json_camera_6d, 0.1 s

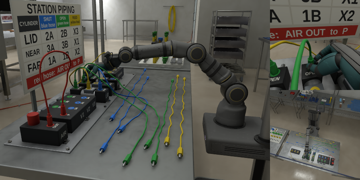R -228 -49 1085, -55 80 -24, -72 -31 62, 0, tips 19 32 103, 13 51 106, 5 38 53. Base. Camera 357, 0 -95 -31
{"arm": {"position": [-0.228, -0.049, 1.085], "rotation": [-0.424, -0.513, -0.747, -0.721, -0.309, 0.621], "gripper": 0.000, "thumb": [0.019, 0.032, 0.103], "index": [0.013, 0.051, 0.106], "middle": [0.005, 0.038, 0.053]}, "base": [0.000, 0.000, 0.000]}

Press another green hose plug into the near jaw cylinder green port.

{"arm": {"position": [-0.228, -0.038, 1.086], "rotation": [-0.437, -0.507, -0.743, -0.724, -0.293, 0.625], "gripper": 0.000, "thumb": [0.016, 0.057, 0.090], "index": [0.019, 0.019, 0.089], "middle": [0.005, 0.038, 0.053]}, "base": [0.000, 0.000, 0.000]}
